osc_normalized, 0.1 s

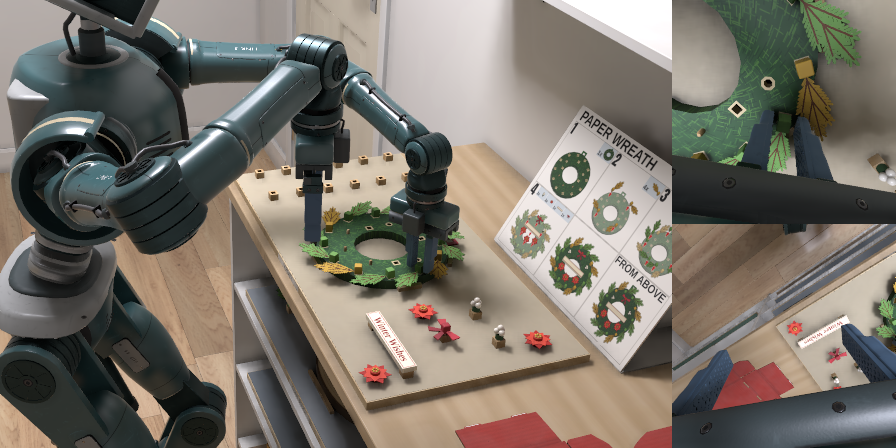R 363 -235 1150, 0 0 -100, 0 100 0, 110. L 548 52 893, 1 1 -100, 82 -58 0, 22. Base. Camera 373 -1370 1778, 2 87 -50, 100 0 3

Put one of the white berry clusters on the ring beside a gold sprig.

[0.000, 0.000, 0.000, 0.000, 0.000, 0.000, -1.00, 0.000, 0.000, 0.050, 0.000, 0.000, 0.000, 0.49, 0.000, 0.000, 0.000]
